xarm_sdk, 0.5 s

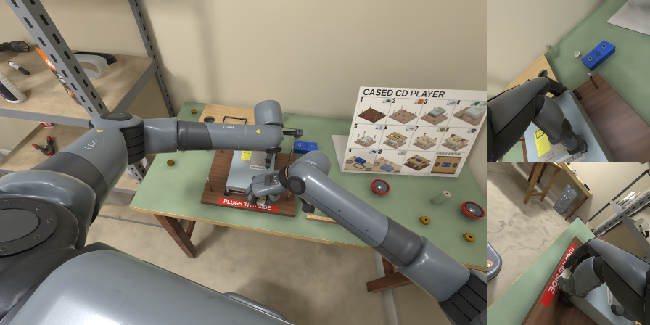R 434 78 876, 8 5 -100, -25 97 3, 22, tips 22 29 123, 26 69 125, 6 66 125, -14 43 56. L 607 105 890, -28 -5 -96, -94 -18 29, 96, tips 17 10 121, 28 -100 125, 6 -106 125, -13 -40 67. Base. Camera 120 25 1494, 56 20 -80, 34 -94 0
right.set_servo_cartesian([434.5, 77.5, 876.4, 178.3, 5.1, -165.9])
right.set_gripper_position(193)
right.move_thumb(21.8, 29.2, 123.4)
right.move_index(25.5, 69.3, 125.3)
right.move_middle(5.6, 65.8, 124.6)
right.move_ring(-13.5, 42.6, 56.3)
left.set_servo_cartesian([606.7, 104.9, 889.6, 163.4, 0.1, -79.5])
left.set_gripper_position(850)
left.move_thumb(17.2, 9.9, 121.5)
left.move_index(28.5, -100.2, 124.9)
left.move_middle(5.6, -106.4, 124.9)
left.move_ring(-13.1, -40.2, 67.3)
base.move(0.0, 0.0, 0.0)

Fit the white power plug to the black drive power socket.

right.set_servo_cartesian([435.6, 77.5, 876.0, 178.4, 5.2, -165.9])
right.set_gripper_position(330)
right.move_thumb(18.0, 20.1, 123.5)
right.move_index(26.2, 75.2, 124.8)
right.move_middle(5.6, 73.2, 124.6)
right.move_ring(-13.5, 40.6, 61.8)
left.set_servo_cartesian([605.1, 104.6, 888.0, 163.5, 0.1, -79.6])
left.set_gripper_position(724)
left.move_thumb(17.7, 7.6, 122.6)
left.move_index(27.2, -91.3, 126.7)
left.move_middle(5.6, -106.6, 124.8)
left.move_ring(-13.0, -40.2, 67.1)
